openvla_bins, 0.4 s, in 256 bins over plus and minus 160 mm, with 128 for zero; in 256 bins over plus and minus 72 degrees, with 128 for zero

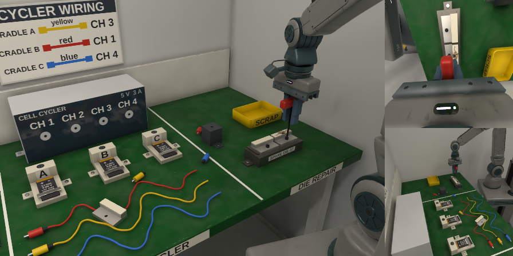R 263 -27 848, 1 88 48, -53 -41 74, 17. Camera 489, -2 -88 -47

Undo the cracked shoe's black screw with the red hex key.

128 126 128 127 70 97 1
